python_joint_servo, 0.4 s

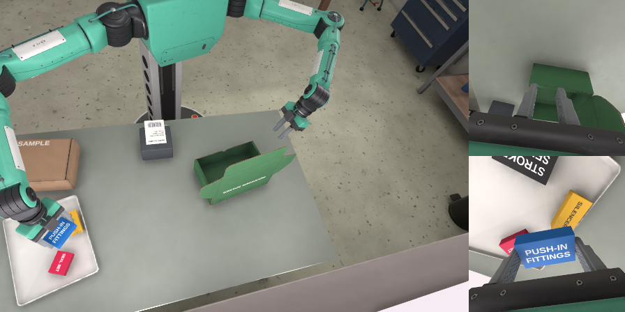R joints 76 81 -86 76 100 -69 -41, 555 -669 89, 20 13 -97, -54 84 0, 81. L joints 91 47 -96 98 111 -65 -52, 599 159 153, -5 -46 -88, 99 -12 1, 30. Torso joints 665. Base. Camera 975 -491 1058, -35 40 -85, 54 82 17
right.servo_j([1.330, 1.417, -1.504, 1.327, 1.739, -1.207, -0.708])
right.gripper.move(0.081)
left.servo_j([1.581, 0.821, -1.680, 1.707, 1.935, -1.139, -0.913])
left.gripper.move(0.030)
torso.move(0.665)
base.move(0.000, 0.000, 0.000)

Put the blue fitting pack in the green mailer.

right.servo_j([1.380, 1.397, -1.531, 1.583, 1.614, -1.186, -0.293])
right.gripper.move(0.078)
left.servo_j([1.581, 0.821, -1.680, 1.707, 1.934, -1.138, -0.913])
